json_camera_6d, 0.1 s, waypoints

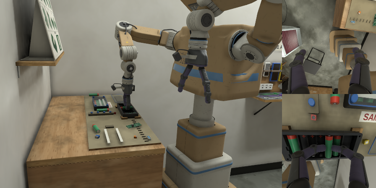R -81 79 1241, -7 94 35, -26 -35 90, 12, tips 0 -15 130, 0 13 131. L 177 -2 763, -4 97 25, -42 -24 88, 126, tips 0 75 146, 0 -74 147. Base. Camera 413, 4 -97 -25
{"right": {"position": [-0.081, 0.079, 1.241], "rotation": [-0.964, 0.030, -0.265, -0.259, -0.351, 0.900], "gripper": 0.012, "thumb": [0.000, -0.015, 0.130], "index": [0.000, 0.013, 0.131]}, "left": {"position": [0.177, -0.002, 0.763], "rotation": [-0.907, 0.072, -0.416, -0.420, -0.240, 0.875], "gripper": 0.126, "thumb": [0.000, 0.075, 0.146], "index": [0.000, -0.074, 0.147]}, "base": [0.000, 0.000, 0.000]}

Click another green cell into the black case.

{"right": {"position": [-0.081, 0.079, 1.242], "rotation": [-0.964, 0.024, -0.266, -0.257, -0.351, 0.901], "gripper": 0.016, "thumb": [0.000, -0.017, 0.130], "index": [0.000, 0.015, 0.131]}, "left": {"position": [0.177, -0.002, 0.763], "rotation": [-0.907, 0.071, -0.416, -0.420, -0.240, 0.875], "gripper": 0.126, "thumb": [0.000, 0.075, 0.146], "index": [0.000, -0.074, 0.147]}, "base": [0.001, 0.001, 0.000]}
